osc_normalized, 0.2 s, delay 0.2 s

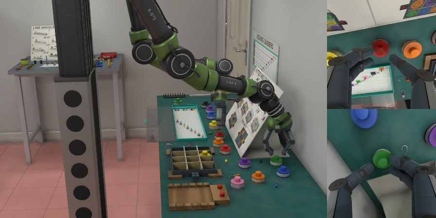R 617 -112 56, 0 0 -100, -97 26 0, 28, tips 0 -23 146, 12 22 147, -12 22 146. L 443 152 68, 0 0 -100, -26 -96 0, 28, tips 0 23 146, 12 -22 147, -12 -22 147. Base. Camera 172 -1568 721, 2 95 -32, 100 -3 -3

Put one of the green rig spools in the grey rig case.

[-0.001, 0.000, -0.011, -0.002, 0.004, -0.001, 0.75, 0.000, 0.013, 0.000, 0.000, -0.012, 0.000, 0.000, -0.011, 0.000, 0.000, 0.000, 0.000, 0.000, 0.000, 0.000, 0.56, 0.000, 0.000, 0.000, 0.000, 0.000, 0.000, 0.000, 0.000, 0.000, 0.000, 0.000, 0.000]
